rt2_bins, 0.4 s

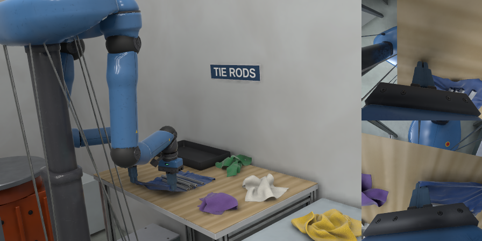R 299 -98 904, 0 0 -100, -35 94 0, 1. L 268 167 882, 1 0 -100, 100 -2 1, 2. Base. Camera -632 -1452 1544, 58 78 -22, 79 -61 -9

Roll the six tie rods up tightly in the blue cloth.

0 111 121 111 129 127 143 255 128 128 128 128 128 128 245 128 128 128
